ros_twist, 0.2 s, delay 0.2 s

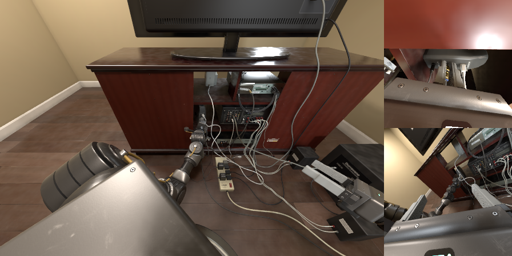R 493 -47 488, 25 97 -7, 87 -25 -43, 110. L 667 514 254, 81 57 -12, 24 -14 96, 11. Head 45 41. Camera 110 59 812, 53 53 -66, 70 -71 0

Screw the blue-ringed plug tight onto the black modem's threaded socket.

right_twist: {linear: {x: 0.000, y: 0.000, z: 0.000}, angular: {x: 0.00, y: 0.00, z: 0.00}}
right_gripper: {position: 0.110}
left_twist: {linear: {x: -0.002, y: -0.001, z: -0.004}, angular: {x: 0.01, y: -0.01, z: 0.00}}
left_gripper: {position: 0.026}
head: {pan: 0.00, tilt: 0.00}
